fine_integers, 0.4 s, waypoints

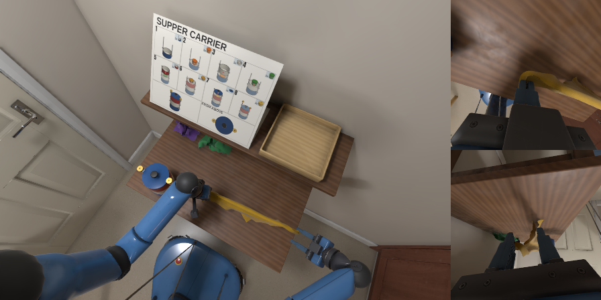R 458 -300 123, 19 71 -68, -98 7 -20, 40. L 424 101 108, 8 -16 -98, 32 -93 18, 2. Base. Camera 293 -52 1037, 36 17 -92, 47 -88 2
45765,-29999,12335,-16906,16643,5207,4015,42431,10102,10823,29285,4954,795,220,0,0,0

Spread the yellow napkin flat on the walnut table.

45964,-30785,11669,-18180,17682,4231,4040,42476,10419,10775,29403,5168,844,0,3,55,3
